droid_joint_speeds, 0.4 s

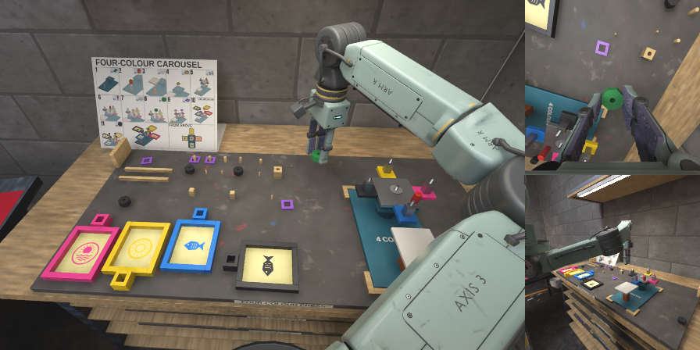R joints 58 105 -79 89 -75 100 -76, 751 -103 164, 0 0 -100, 94 35 0, 32. Torso joints 618. Base. Camera 239 5 553, 73 5 -68, 7 -100 0

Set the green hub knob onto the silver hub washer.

[0.40, 0.09, 0.12, -0.08, 0.09, 0.14, -1.34, 1.00, 0.002, 0.000, 0.000, 0.000]
